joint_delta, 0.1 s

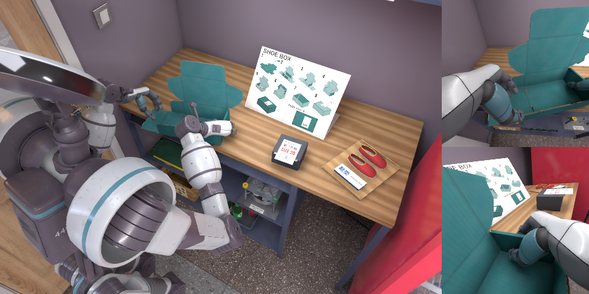R joints 41 10 -51 104 -26 -95 124, 699 44 890, 61 28 -74, 42 -91 1, 8, tips 26 44 153, 29 73 154, 5 71 154. L joints 15 15 19 137 30 -97 35, 528 304 990, 14 -45 -88, -91 -41 6, 47, tips 21 -24 153, 30 -92 154, 6 -92 154. Torso joints 524. Base. Camera -82 -587 1953, 49 42 -77, 60 -80 -6

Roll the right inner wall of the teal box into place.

R499500500499501501501508t499494500i500506500m500508500 L499500499499500501499503t500502500i500499500m500499500 B500500500
